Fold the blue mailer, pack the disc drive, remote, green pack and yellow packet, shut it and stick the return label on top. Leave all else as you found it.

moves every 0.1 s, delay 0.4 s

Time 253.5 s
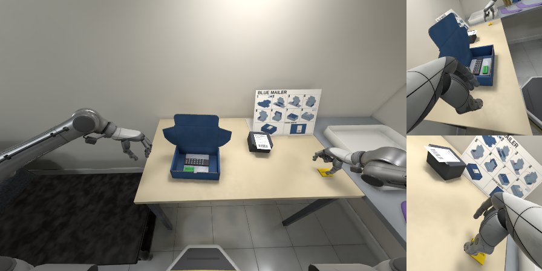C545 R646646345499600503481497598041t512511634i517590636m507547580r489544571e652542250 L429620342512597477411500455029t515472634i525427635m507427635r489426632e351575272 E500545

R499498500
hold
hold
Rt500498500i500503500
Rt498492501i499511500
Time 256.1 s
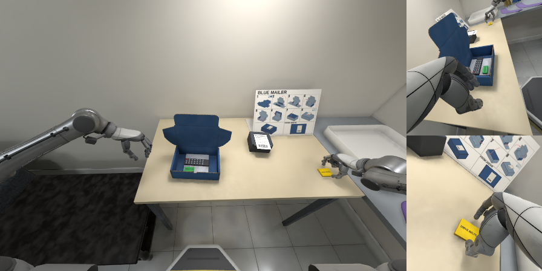C545 R663658345500600503497497600035t513515629i517586630m507547580r489543571e652552252 L429620342512597477411500455029t515472634i525427635m507427635r489426632e351575272 E500545

R499507499t500500498i499500498m500500501r500500501
R499505499t501503494i500497494
R499505500t501506494i500496494
Rt502509497i501492497
R500501500t501508499i500497499
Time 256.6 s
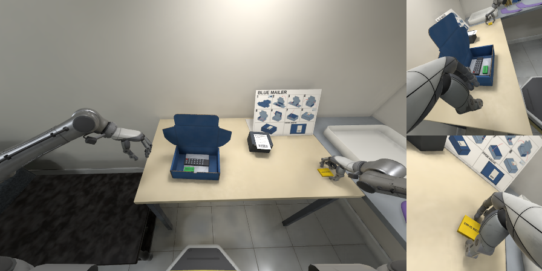C545 R663662345500600503497497600035t513516628i516586630m507547579r489544571e651556252 L429620342512597477411500455029t515472634i525427635m507427635r489426632e351575272 E500545

R499501499t500500502
Rt499497504i501496499m500500499r500500499
Rt499500503i501492498m500500496r500500497
Rt499503502i501491498
Rt499503501i501493498m500500497r500500497
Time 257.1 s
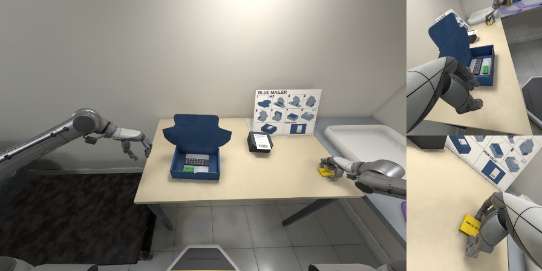C545 R663664345500600503497497600026t515522622i517580624m507547581r489544572e651558253 L429620342512597477411500455029t515472634i525427635m507427635r489426632e351575272 E500545

Rt500505498i501492498m500500497r500500497
Rt500505498m500500497r500500497
Rt500505498m500500497r500500497
Rt500505499m500500497r500501497
hold
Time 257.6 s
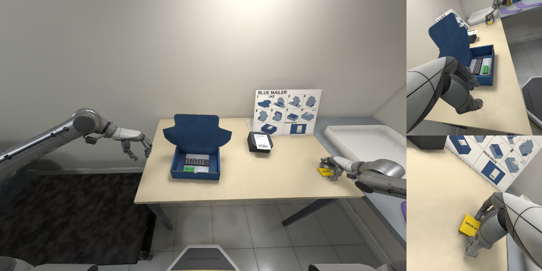C545 R663663345500600503497497600025t515521624i517578623m507547576r489544568e652557253 L429620342512597477411500455029t515472634i525427635m507427635r489426632e351575272 E500545

Rt500505500m500500497r500501497
hold
Rt500505500m500500497r500501498
R500498498
R500493498
R499486499t500506499m500501499r500501499
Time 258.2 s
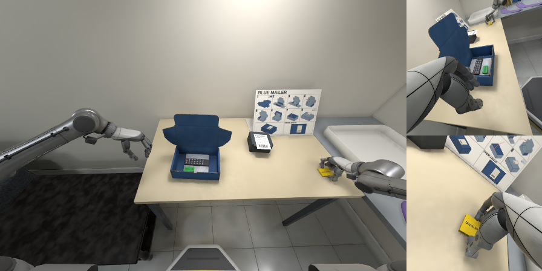C545 R663664345500600503497497600025t515521622i517577623m507548571r489545563e651558253 L429620342512597477411500455029t515472634i525427635m507427635r489426632e351575272 E500545

R499479499t501509497i501491498
R497472499
R494467499500498500500
R480473499500495500500
R466481500500492500500
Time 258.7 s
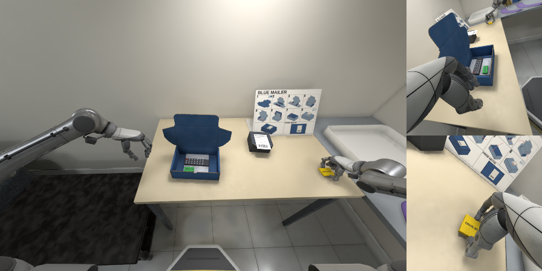C545 R663661345500600503497497600026t515520623i517577623m507548568r489546561e651555252 L429620342512597477411500455029t515472634i525427635m507427635r489426632e351575272 E500545

R455490501500489500500
R449494502500487501500
R446496502500487501500
R446495502500487500500
R446496501500487500500
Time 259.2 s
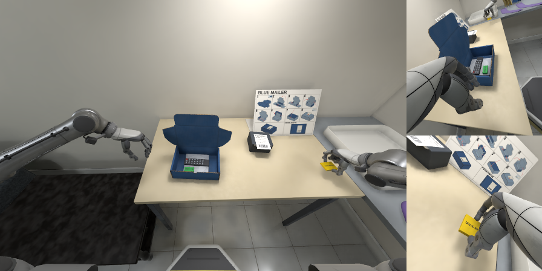C545 R656648346500600503490497599025t515521622i517577624m507549568r489547560e652544250 L429620342512596477411500455029t515472634i525427635m507427635r489426632e351575272 E500545

R447495502500487501500
R447496502500487501500
R447495502500487501500e497506517
R447495502500487501500
R448495503500486500500
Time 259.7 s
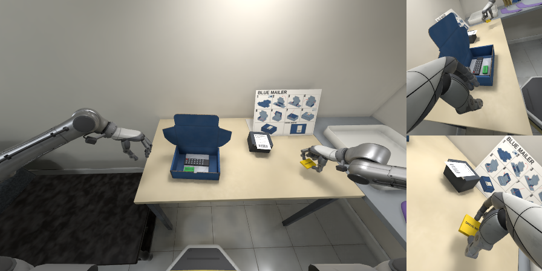C545 R631645347500600503469497595025t515521622i517577624m507549568r489547560e652546252 L429620342512597477411500455029t515472634i525427635m507427635r489426632e351575272 E500545

R448496502500486500500
R448495502500487501500
R448495502500487501500
R448495502500486500500
R448495502500486500500
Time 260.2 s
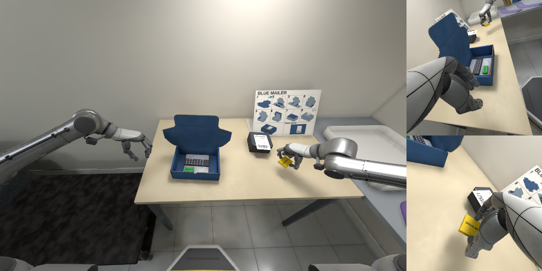C545 R602644349499600503447497584025t515521622i517577624m507549568r489547560e650551260 L429621342512596477411500455029t515472634i525427635m507427635r489426632e351575272 E500545

R449495503500487500500
R448495502500487500500
R448495502500487501500e481510536
R449495503500487501500
R449495503500487500500
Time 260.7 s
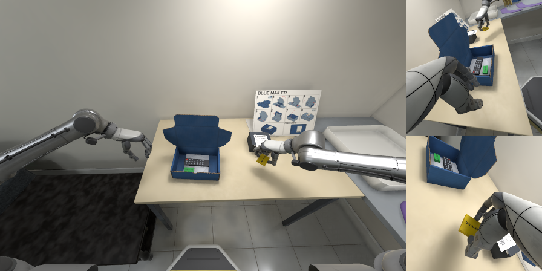C545 R571642351498600502425497566025t515521622i517577624m507549568r489547560e646558274 L429621342512597477411500455029t515472634i525427635m507427635r489426632e351575272 E500545

R448495502500487500500
R448495502500487501500
R449494502501487501500
R449494502501487500500
R449495502500487500500
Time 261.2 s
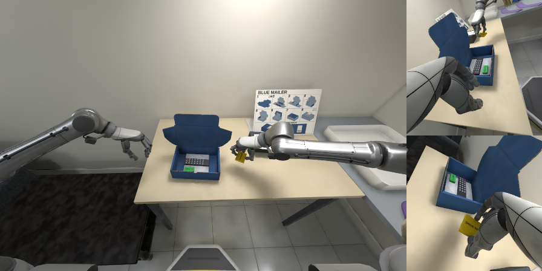C545 R546639353497600501412497547025t515521622i517577624m507549568r489547560e635564293 L429620342512597477411500455029t515472634i525427635m507427635r489426632e351575272 E500545

R449495502500487500500
R449495503500487501500e457499531
R453495502500488501500e458498527
R471496500501493500500e473499516
R491498499
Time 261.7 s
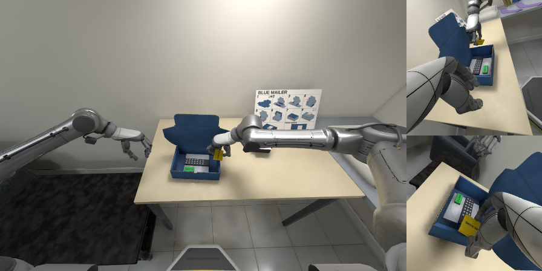C545 R514637355497600500402497522025t515521622i517577624m507549568r489547560e617567312 L429620342512597477411500455029t515472634i525427635m507427635r489426632e351575272 E500545

hold
hold
hold
hold
R501509502
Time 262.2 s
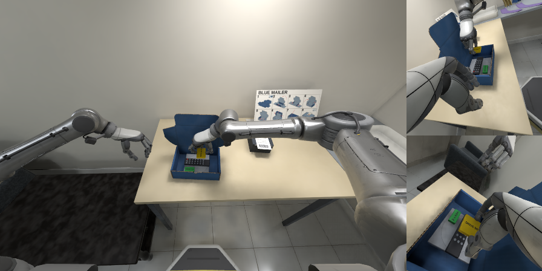C545 R496635356498600500400498505025t515521622i517577624m507549568r489547560e601567323 L430620342512596477411500455029t515472634i525427635m507427635r489426632e352575271 E500545

R502520505
R502527503
R501530500500500501500
R501529499
R501525499
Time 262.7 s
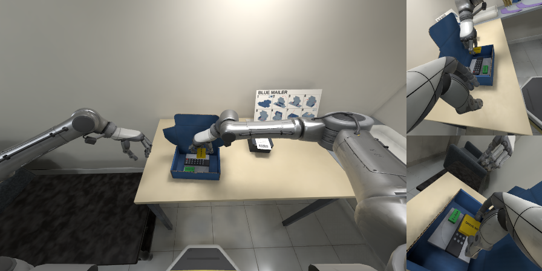C545 R496636357497600501400497505025t515521622i517577624m507549568r489547560e601568323 L429620342512596477411500455029t515472634i525427635m507427635r489426632e351575272 E500545

R500518498
R501511499t501505499i501493498
R501505499t500502500i500497500
R501500499t500499500i500501500
R501497499
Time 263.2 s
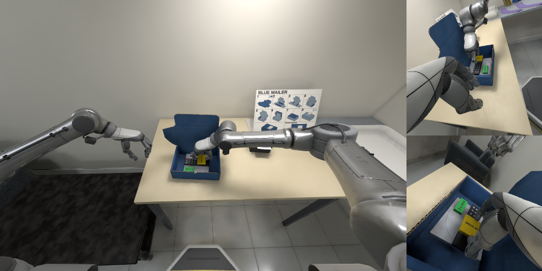C545 R496653358496600500400496505025t515521622i517577624m507549568r489547560e598577321 L429620342512596477411500455029t515472634i525427635m507427635r489426632e351575272 E500545

R501496499i500501500
Rt500499500i500501500
R500497499t499497502i499503500
Rt498493506i499509503m500499504r500499503
Rt499495505i500507504m500499506r500499506
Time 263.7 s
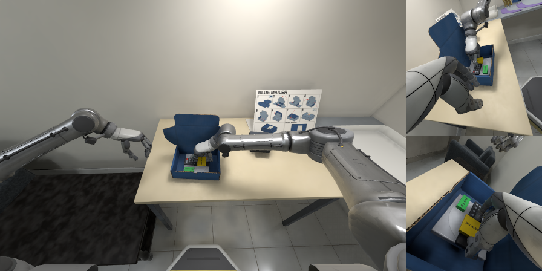C545 R496655358496600500400496505028t515519622i517578624m507549568r489547560e598579321 L429620342512596477411500455029t515472634i525427635m507427635r489426632e351575272 E500545

Rt500499501i500504502m500500506r500499506
Rt500501500m500500507r500499506
R501499499m500500506r500498505
R501491499m500499505r500498504
R501482499t500499500
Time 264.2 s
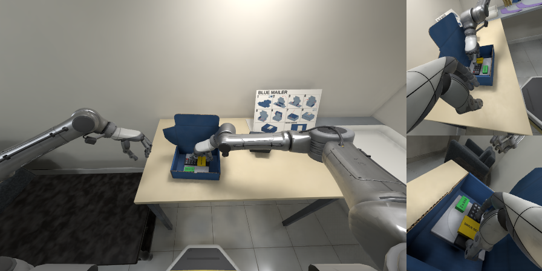C545 R496654358496600500400496505037t513514626i516586627m507547571r489546563e598579321 L430620342512596477411500455029t515472634i525427635m507427635r489426632e351575272 E500545

R501470499e503480505
R501460499
R501453498
R501454498
R501471499
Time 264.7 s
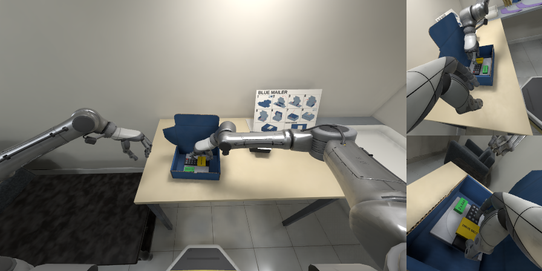C545 R496651358496600500400496505035t513515626i516586627m507547580r489543571e598577321 L430620342512596477411500455029t515472634i525427635m507427635r489426632e351575272 E500545

R501490499
hold
hold
hold
hold
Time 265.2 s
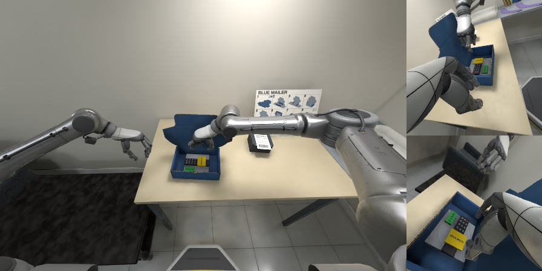C545 R496630358496600501400496506036t513515626i516587627m507547580r489543571e602564323 L429620342512596477411500455029t515472634i525427635m507427635r489426632e351575272 E500545

hold
R502499498
hold
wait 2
Ri500501501
Rt499495504i500507506
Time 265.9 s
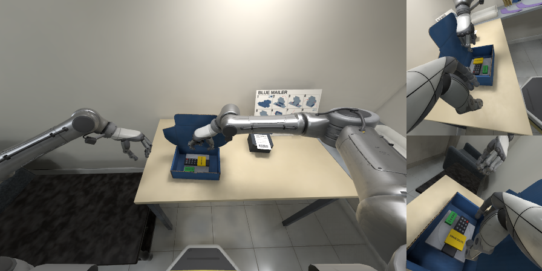C545 R496630358496600500400496505036t513515626i516587627m507547580r489543571e602564323 L429620342512596477411500455029t515472634i525427635m507427635r489426632e351575272 E500545

Rt497487507i499516508
Rt496480506i500521505
Rt497483503i501517501
hold
Rt499495499
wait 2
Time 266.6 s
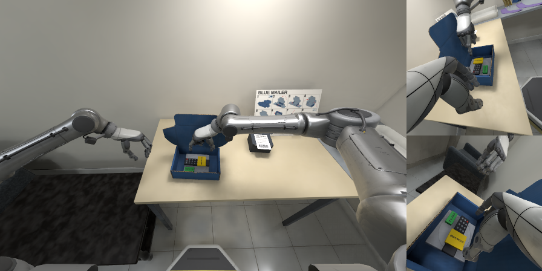C545 R496630358496600500400496505058t511501633i515604635m507547580r489543571e602564323 L429620342512596477411500455029t515472634i525427635m507427635r489426632e351575272 E500545

Lt500501500i500498501
Lt499508502i499488503m499508496r499505497
Lt496522502i496474502m499523476r499521484
Lt495531500i496467499m499524458r500531461
Lt496529497i494474496m502513457r501523451
Li495486496m501503472r501509462
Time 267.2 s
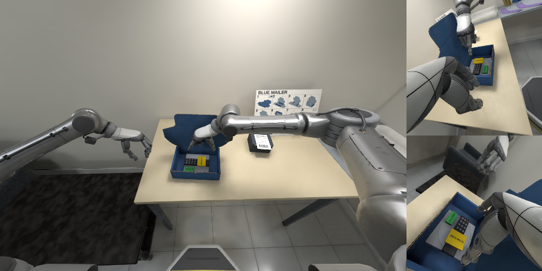C545 R496630358496600500400496505074t509490633i517613634m507547580r489543571e602564323 L429620342512596477411500455029t515472634i525427635m507427635r489426632e351575272 E500545

hold
Lm500501495r500500494
Lr500499496
hold
hold
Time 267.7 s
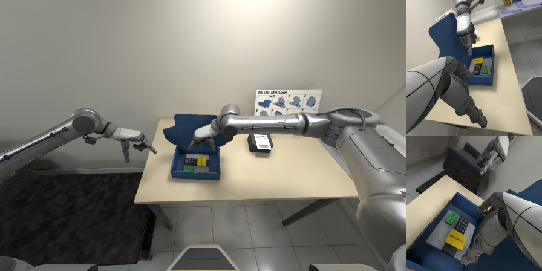C545 R496630358496600500400496505074t509490633i517613634m507547580r489543571e602564323 L429620342512596477411500455071t509508634i518389635m506452585r489458580e351575272 E500545

hold
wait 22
R501492497500507499500t501505501i500497501 L502497507498494497500t501495501i500508502
R502484495500515499500t502509501i500494501 L504495515495488493500t501492501i499511502
R502481494500518499500t502511501i500491501 L504494518495486491500t502490501i500513501
R502481494499518500500t502511500i500490500 L504494518495485491500t502490500i500511500
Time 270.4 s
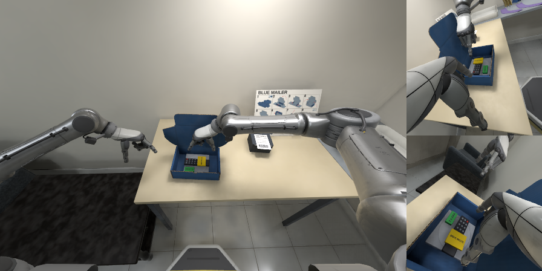C545 R496630358496600500400496505074t509490633i517613634m507547580r489543571e602564323 L429620342512596477411500455074t509510633i517388634m506453581r489457572e351575272 E500545

R502481494500517500500t502510500i500491500 L505495517495485491500t502490500i500510500
R502481494500517499500t502510500i500490500 L504495517495485491500t502490500i500510500
R502481494500517499500t502511500i500490500 L504495517495485491500t502490500i500510500
R501481494500518500500t502511500i500489500e499498501 L504495517494485491500t502490500i500511500
R502481495500518500500t502510500i500489500 L505495517494485492500t502490500i500511500
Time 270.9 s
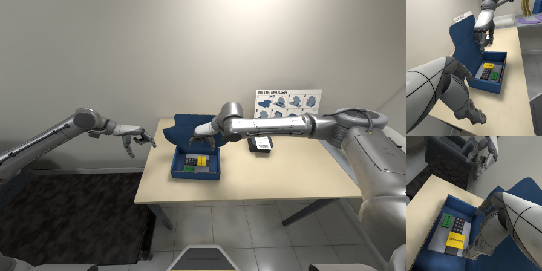C545 R497624356498600500404498527059t510500634i517604636m507547580r489543571e605564321 L431618348526593473420505440058t510501634i516401636m506453580r489457572e353578273 E500545

R502481495500517499500t501509500i499489500 L505494517495485492500t502491500i500511500
R502481495500517499500t501508500i499489500 L505494517496486491500t501492500i500506500
R502481496500517499500t501506500i500493500 L504495516495485491500t501493500i500506500
R502481500502517500500t501506500i500495500 L504495516495485491500t502492500i500505500
R502480503504517501500t500502500i500496500 L505495516495485491500t500499500i500506499r500500499
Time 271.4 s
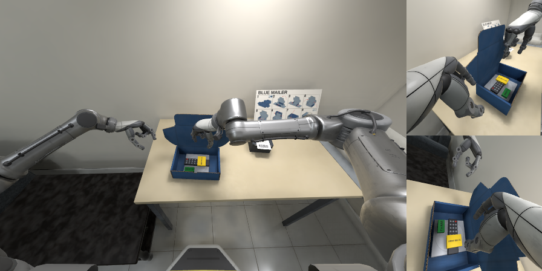C545 R497612354499600501420499560032t513518634i517586635m507547580r489543571e606563321 L434615359551582474444509418032t513483634i516419636m506453580r489457572e354581274 E500545

R502480504505516501500t500502500 L505495516495485491500t500494499i501510498m500500497r500499497
R503480505505516501500t500503499i501495499 L506495516495485492500t500499500i499501500m501500500r500499500
R502480505505517501500t500500501i500499500 L506495516495485492500t500499500i500499500m500500501r500500501
R502480505505517501500t500501500i500498500 L505495514495486492500t500496499i500502499m500500501r500501500
R502480505505516501500t500504499i500494499m500500499r500500499 L504497508497491495500t500498500i499498500m500500501r500501500
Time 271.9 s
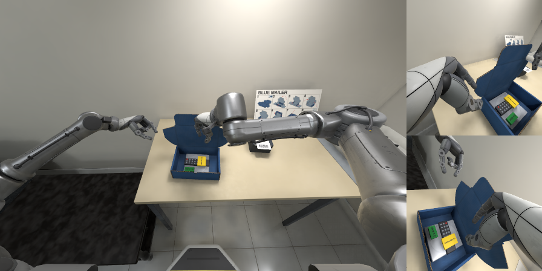C545 R498602354499600503444496582017t515528634i516574636m507547580r489543571e602562323 L437613370570570483470507405016t515472634i517429636m506453580r489457572e356585274 E500545

R502480505504516501500t500501500i500501500m499500500r500500501e485490508 Li499498501
R503480505504517501500t500499500i500502500e484489508 L501499499r500500501
R502480506505517501500r500500501e483489508 Li500499500
R502483509504516501500e485482507
R502486514502514500500e487476506
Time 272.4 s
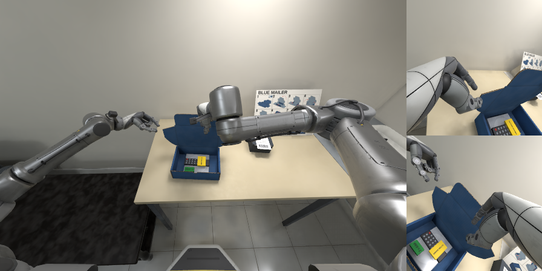C545 R499591358498599513472487595012t515530634i517570635m507547580r489543571e596559327 L440610378581558495494500400010t515469633i517433634m507453580r489457571e358589275 E500545

R503493527496509500500e493482504
R503500537492504500500e497493501
R503501526494501501500e499498501
R502499508
hold
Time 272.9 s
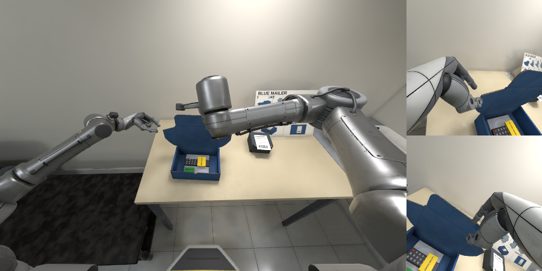C545 R500584362500598520500480598014t515529634i517571635m506547580r489543572e588551331 L440611378582558495494500400012t515469634i516430635m507453581r489457571e358590275 E500545

hold
R501499499
hold
R501500500
R501500500 L502499500
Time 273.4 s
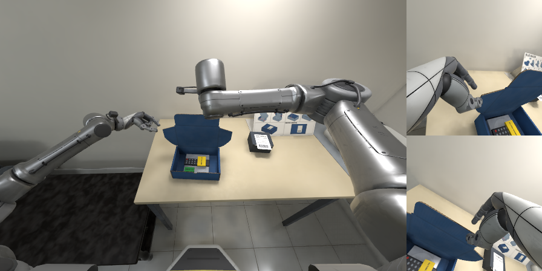C545 R501582373501599512506488599014t515529634i517572635m506547580r489543572e587547331 L440610378581558495494500400012t515469634i516430635m507453581r489457571e358589275 E500545

L502499499
hold
hold
hold
R502505500
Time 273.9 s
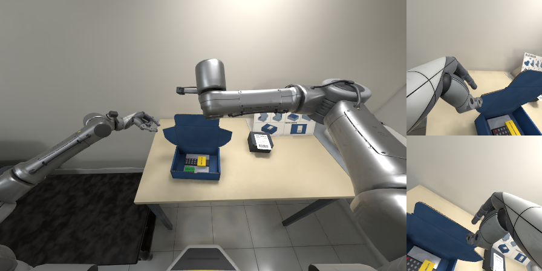C545 R501583374501599512506488599014t515529634i517572635m506547580r489543572e587548331 L440610378582558495494500400012t515469634i516430635m507453581r489457571e358589275 E500545

R502510501 L501499499
R501512502
R501513502500499500500
R501513501
R502511501
R502507500
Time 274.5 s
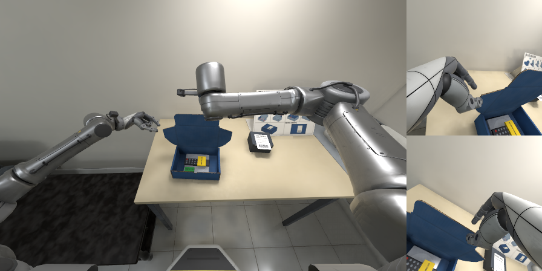C545 R501585374501599512506488599014t515529634i517572635m506547580r489543572e587549331 L440610378581558495494500400012t515469634i516430635m507453581r489457571e358589275 E500545

hold
hold
Rt500501500i499499500
Rt501505500i500496500
hold
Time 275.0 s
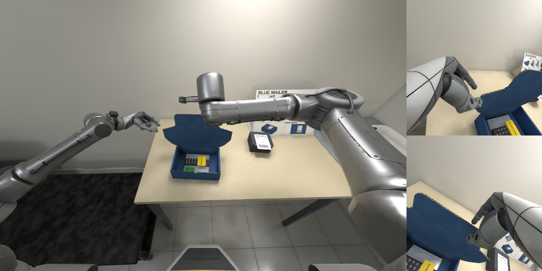C545 R501591376501599512505488599014t515529634i517572635m506547580r489543572e588553331 L440610378581558495494500400012t515469634i516430635m507453581r489457571e358589275 E500545

Ri500495500
Rt500503500i500496500
R501499499t500503500i500495500
Ri500495500
Rt500503500i500495500
Rt501503500i501495500
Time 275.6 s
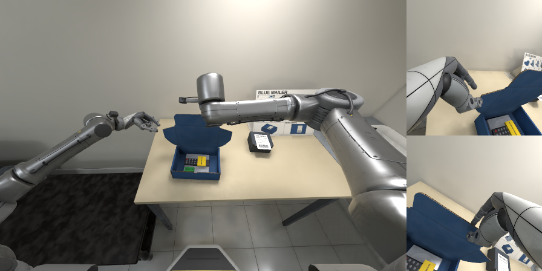C545 R501591376501599512505488599007t516534634i517567635m506547580r489543572e588553331 L440610378581558495494500400012t515469634i516430635m507453581r489457571e358589275 E500545

Rt501503500i501495500
Rt501503501i501495500
Rt500503501i500496500
R501499498502500500500t501504500
R501500494508500499500t500502499i500496499
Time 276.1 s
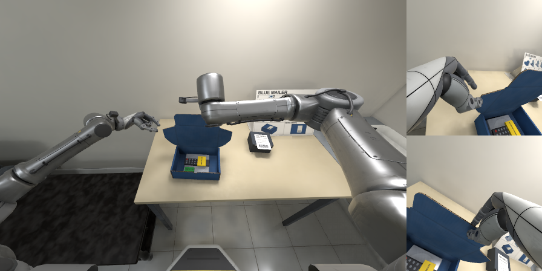C545 R501591376501599512505488599000t517538634i518560636m506547580r489543572e588553331 L440610378581558495494500400012t515469634i516430635m507453581r489457571e358589275 E500545

R501501489514500499500t501507498i501493498m501500499r500500498
R501502486518500499500t501510497i502490497m501500496r500500497
R501503486519500499500t501510497r500500497e496510500
R500504487518500499500t501510497m500500496r500500497e497511500
R500506487518500499500t501510497m500500497r500500497e494511501
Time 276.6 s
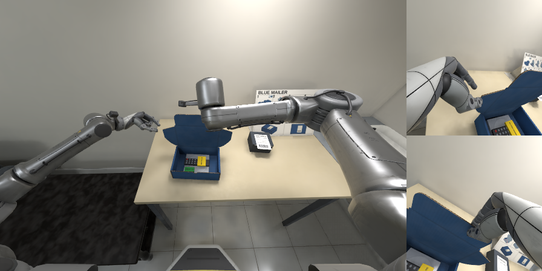C545 R501591375501599517505483598000t517540635i518556636m506547580r489543572e588554331 L440610378581558495494500400012t515469634i516430635m507453581r489457571e358589275 E500545

R500507488518500499500t501509497i501490496m500500497r500500497
R500508489518500499500t501509497m500500497r500500497
R501510490519500499500
R501511490519500499500t500507498i502488496m500500497r500501497
R501512490518500499500t500506498m500500497r500501497
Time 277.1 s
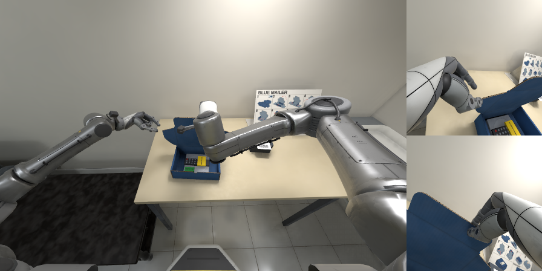C545 R501592370503587549505451587000t517541635i518557636m507547575r489543567e586559331 L440610379581558495494500400012t515469634i516430635m507453581r489457571e358589276 E500545

R501514491518500499500t499505499e490523497
R501516492518500499500t499504499m500501498r500501498e495537491
R501518493516500499500t500506498e498545486
R501519493512500499500e500540486
R501518494507500499500t500506498m500501499r500502499e501531487
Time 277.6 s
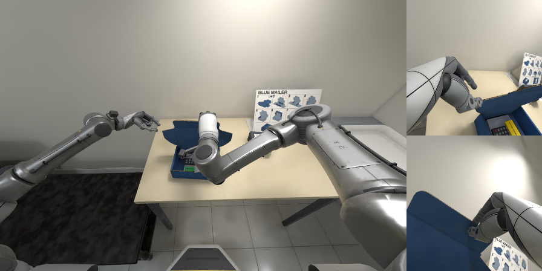C545 R500594365504563578503422562000t518544633i517560637m507547570r489544562e582567331 L440610379581558495494500400012t515469634i516430635m507453581r489457571e358589276 E500545

R501517495t500505498e501524489
R501515496t500504499i502490497r500501500e502519491
R501512497499500500500t500502499i500497499r500499501e502516491
R502509497498500500500t500501500i500501500m500499501e503514491
R502508497498500500500r500499500e503513492
